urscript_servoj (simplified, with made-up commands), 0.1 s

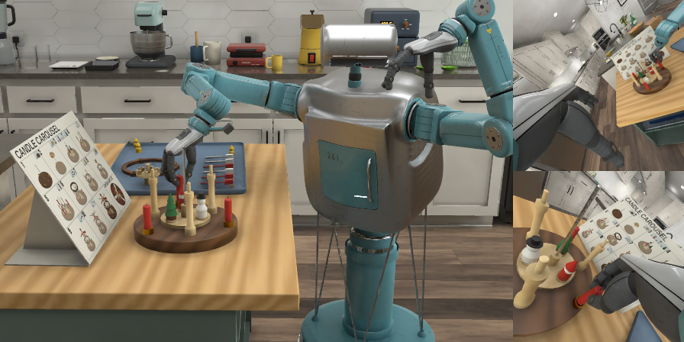R joints 127 44 -105 107 63 -79 87, 623 -223 103, 5 0 -100, 94 -34 5, 10, tips 15 34 124, 23 59 126, 6 58 125. L joints 113 60 -18 110 98 -114 27, 421 316 381, 23 -11 -97, -87 42 -26, 96, tips 15 12 123, 21 -106 124, 4 -106 125. Torso joints 144. Base. Camera 1701 994 626, -72 -63 -30, -66 75 0
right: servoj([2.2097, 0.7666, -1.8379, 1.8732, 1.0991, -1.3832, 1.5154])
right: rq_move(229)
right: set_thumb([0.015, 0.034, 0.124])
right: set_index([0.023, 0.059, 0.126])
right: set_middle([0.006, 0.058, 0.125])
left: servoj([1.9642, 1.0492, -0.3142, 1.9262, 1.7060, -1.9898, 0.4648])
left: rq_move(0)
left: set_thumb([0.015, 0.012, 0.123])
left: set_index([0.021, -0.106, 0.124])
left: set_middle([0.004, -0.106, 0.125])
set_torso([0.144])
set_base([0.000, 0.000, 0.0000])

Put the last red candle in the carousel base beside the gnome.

right: servoj([2.1980, 0.7665, -1.8414, 1.8740, 1.0876, -1.3774, 1.5215])
right: rq_move(255)
right: set_thumb([0.016, 0.046, 0.120])
right: set_index([0.023, 0.052, 0.123])
right: set_middle([0.006, 0.052, 0.122])
left: servoj([1.9631, 1.0494, -0.3141, 1.9265, 1.7058, -1.9893, 0.4642])
